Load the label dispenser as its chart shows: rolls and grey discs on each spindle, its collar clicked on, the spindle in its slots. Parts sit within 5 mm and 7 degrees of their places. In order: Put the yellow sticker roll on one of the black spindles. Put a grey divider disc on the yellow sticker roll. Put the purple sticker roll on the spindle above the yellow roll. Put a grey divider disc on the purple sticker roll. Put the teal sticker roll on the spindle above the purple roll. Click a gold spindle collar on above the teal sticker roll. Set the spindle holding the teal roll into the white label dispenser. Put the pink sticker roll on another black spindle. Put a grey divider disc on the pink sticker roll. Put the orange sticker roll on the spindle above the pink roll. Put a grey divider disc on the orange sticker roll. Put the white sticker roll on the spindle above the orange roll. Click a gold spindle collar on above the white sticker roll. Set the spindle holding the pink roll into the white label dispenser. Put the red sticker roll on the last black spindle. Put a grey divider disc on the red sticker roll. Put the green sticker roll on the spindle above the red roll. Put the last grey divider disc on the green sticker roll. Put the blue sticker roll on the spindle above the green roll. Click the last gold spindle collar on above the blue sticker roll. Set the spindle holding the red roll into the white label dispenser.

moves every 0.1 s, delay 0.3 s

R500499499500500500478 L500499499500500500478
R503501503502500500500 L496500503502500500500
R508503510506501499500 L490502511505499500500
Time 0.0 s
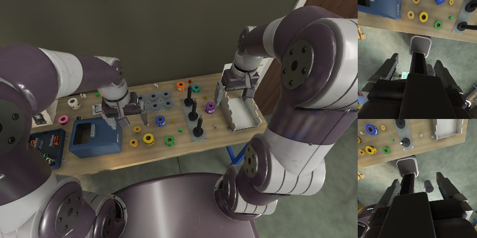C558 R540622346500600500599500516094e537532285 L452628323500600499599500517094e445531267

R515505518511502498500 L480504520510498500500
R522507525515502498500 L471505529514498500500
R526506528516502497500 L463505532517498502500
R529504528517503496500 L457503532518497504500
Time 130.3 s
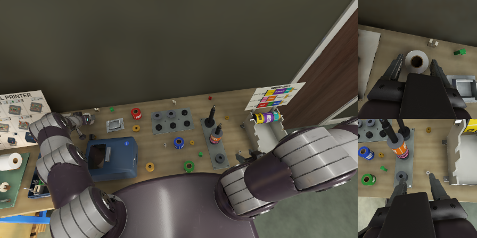C558 R571695322478575562594500533059e591583288 L358719386489576565599500516071e393621313

hold
hold
hold
L500499499500500500494
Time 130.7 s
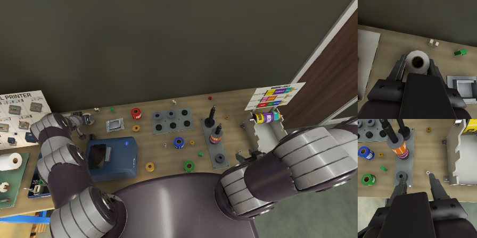C558 R571695322478575562594500533059e591583288 L357718386489575565599500516055e393622313

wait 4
L499500499
hold
hold
hold
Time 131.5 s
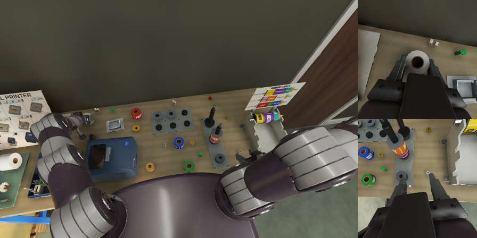C558 R571695322478575562594500533059e591583288 L357718386489575565599500516055e393622313

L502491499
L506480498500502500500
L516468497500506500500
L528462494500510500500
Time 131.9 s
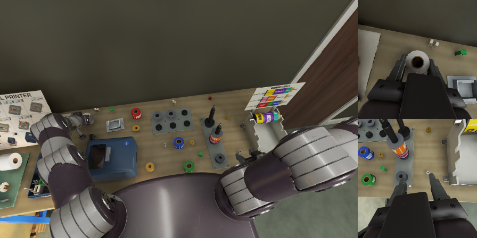C558 R571695322478575562594500533059e591583288 L357718386489576565599500516055e392622313

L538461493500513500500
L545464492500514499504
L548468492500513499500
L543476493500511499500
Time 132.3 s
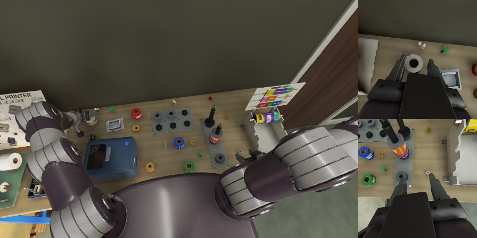C558 R571695322478575562594500533059e591583287 L366705384495575566600501506056e393607314

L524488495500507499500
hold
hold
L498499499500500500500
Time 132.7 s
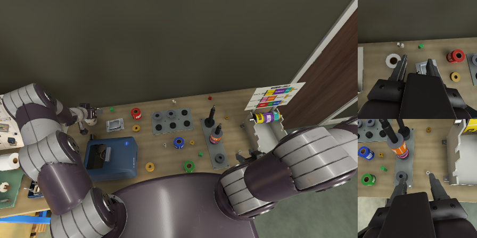C558 R571695322478575562594500533059e591583288 L382693382506575566600500491050e399590315

L492499497
L485498494500500500521
L474500491
L464502489500499500500
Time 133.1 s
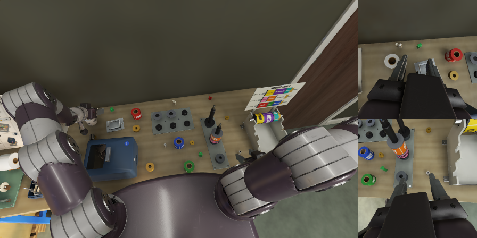C558 R571695322478575562594500533059e591583288 L383693382507575565599500489050e399589315

L461506488
L464509489
L475511493500499500500
L485509497
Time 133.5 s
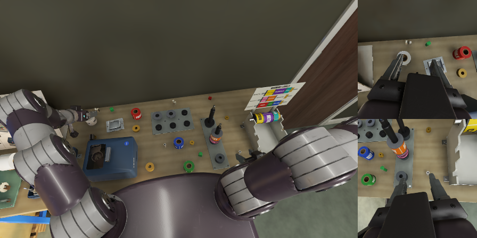C558 R571695322478575562594500533059e591583288 L371694378507575565599500489071e393591311

L494505498
hold
hold
hold
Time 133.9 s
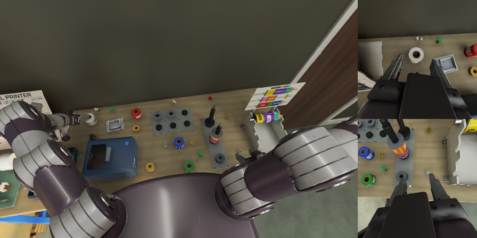C558 R571695322478575562594500533059e591583288 L361699375507576565599499490071e387599308

L501507504
L501517509
L502527513
L502532516
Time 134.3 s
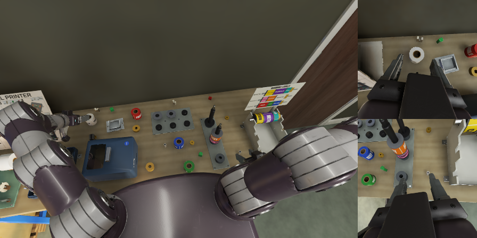C558 R571695322478575562594500533059e591583288 L361699376507575565600500490071e387599308

L503529514
L502522511
L501516508
L501512506
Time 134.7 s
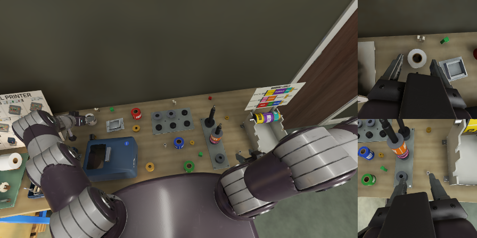C558 R571695322478575562594500533059e591583288 L362711382507576565599499490071e388613310

L501507503
hold
hold
L500499499500500500479
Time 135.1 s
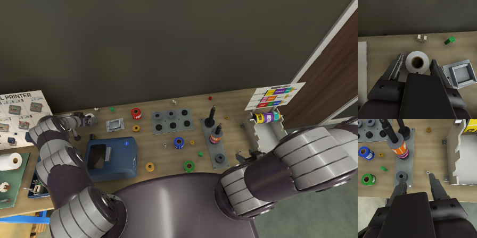C558 R571695322478575562594500533059e591583288 L362718385507576565599500490071e391625311

hold
hold
hold
hold
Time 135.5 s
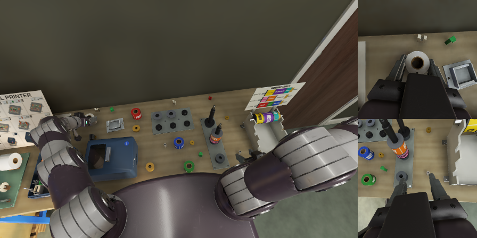C558 R571695322478575562594500533059e591583288 L362719385507576565599500490055e391626311

L500498499500500500494
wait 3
L503490499501501500500
L508481498501502500500
L520474495500505500500
L533469493499508500500
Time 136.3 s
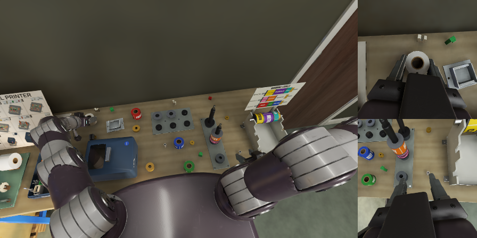C558 R571695322478575562594500533059e591583287 L362718385507576565599500490055e391626311

L542468492499510500500
L547470491500511499500
L549472491500511499500
L550474491500511499500
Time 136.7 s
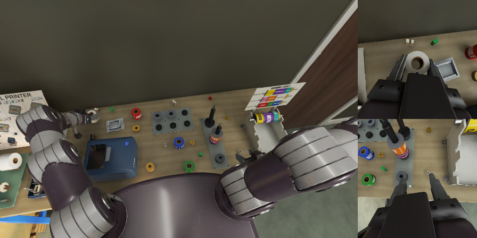C558 R571695322478575562594500533059e591583287 L372707384512576565598501482055e392610313

L551475490500512499500
L551476490500512500500
L551477490500511500500
L552478490500511499500
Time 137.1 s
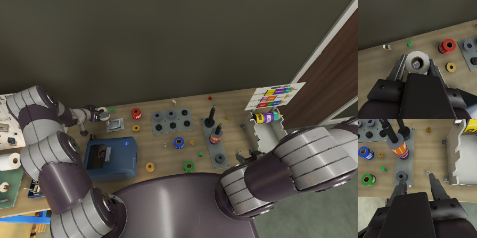C558 R571695322478575562594500533059e591583288 L393695380522575562594500467055e399592316

L552479490500512499500
L552480489499512499500
L552481489500511499500
L553482489500511499500
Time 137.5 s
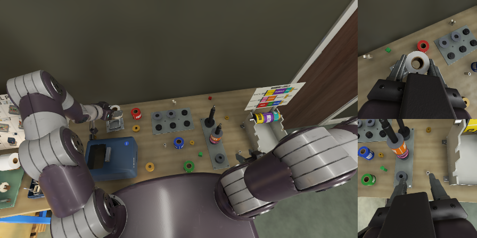C558 R571695322478575562594500533059e591583288 L415685377531575558588501452055e409580317

L553482489500512500500
L553483489500511500500
L553484489500511499500
L553484489500512499500
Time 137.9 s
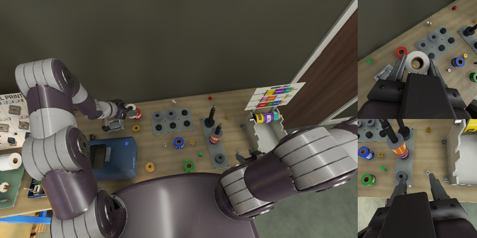C558 R571695322478575562594500533059e591583288 L438677373540575552579500438055e421570316

L553485488500511499500
L553487488500511499500
L553487488500511499500
L553488488500511499500
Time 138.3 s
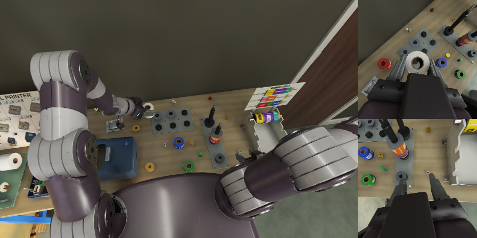C558 R571695322478575562594500533059e590583288 L461671369548576545568501426055e434564315

L553489488500511500500
L553490489500511500500
L553491489500511499500
L553493488500511499500
